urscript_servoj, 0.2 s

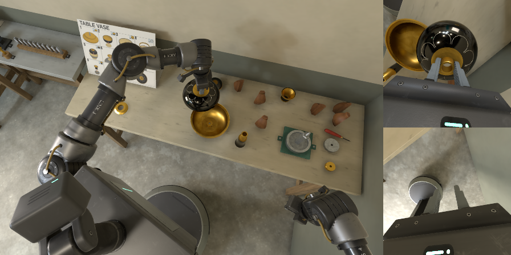R joints 115 62 -121 122 -77 5 143, 417 -415 182, 0 0 -100, 7 -100 0, 34. L joints 105 8 -120 62 -73 26 97, 646 165 203, 0 0 -100, 72 69 0, 31. Torso joints 744. Base. Camera 214 -144 1098, 26 24 -93, 58 -81 -5
servoj([2.0004, 1.0807, -2.1090, 2.1274, -1.3416, 0.0870, 2.5033]) # right
rq_move(176) # right
servoj([1.8299, 0.1423, -2.0868, 1.0738, -1.2680, 0.4467, 1.6995]) # left
rq_move(183) # left
set_torso([0.744])
set_base([0.000, 0.000, 0.0000])

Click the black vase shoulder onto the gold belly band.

servoj([2.0008, 1.0833, -2.1093, 2.1285, -1.3417, 0.0862, 2.5020]) # right
servoj([1.8307, 0.1354, -2.0245, 1.1713, -1.2848, 0.3943, 1.8002]) # left
rq_move(255) # left
set_base([0.000, 0.000, 0.0002])
